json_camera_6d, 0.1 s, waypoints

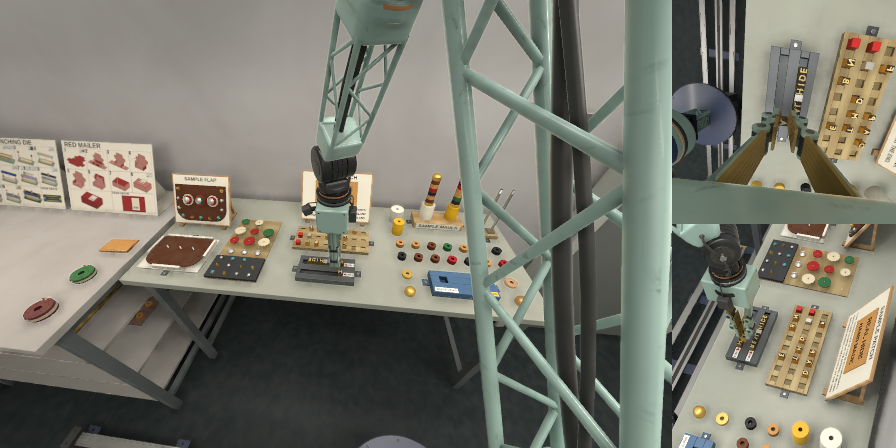R -3 111 758, 1 75 66, 11 -66 75, 16. Camera 660, 0 -76 -65
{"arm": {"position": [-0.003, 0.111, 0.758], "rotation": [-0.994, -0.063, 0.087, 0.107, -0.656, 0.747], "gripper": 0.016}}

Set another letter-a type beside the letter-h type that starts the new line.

{"arm": {"position": [-0.011, 0.123, 0.752], "rotation": [-0.995, -0.065, 0.080, 0.103, -0.642, 0.760], "gripper": 0.014}}
